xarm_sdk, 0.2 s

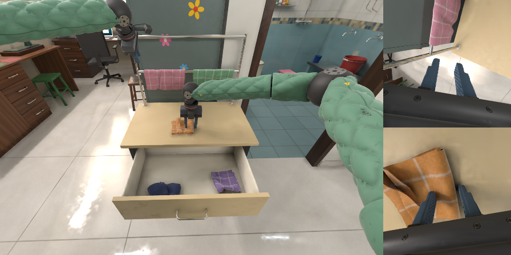R 826 7 815, 0 1 -100, 0 -100 -1, 42. L 925 258 1149, 56 2 -83, -83 -2 -56, 28. Base. Head 0 39. Camera 151 3 1360, 77 0 -64, 0 -100 0
right.set_servo_cartesian([825.6, 6.6, 814.6, -179.4, 0.0, 0.1])
right.set_gripper_position(321)
left.set_servo_cartesian([924.7, 258.1, 1149.3, -145.7, 0.1, -88.5])
left.set_gripper_position(217)
base.move(0.0, 0.0, 0.0)
head.move(0.1, 39.0)

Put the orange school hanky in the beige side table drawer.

right.set_servo_cartesian([825.5, 8.4, 812.1, -179.4, 0.0, 0.1])
right.set_gripper_position(274)
left.set_servo_cartesian([924.7, 258.1, 1149.3, -145.7, 0.2, -88.5])
base.move(-0.1, 0.1, 0.0)
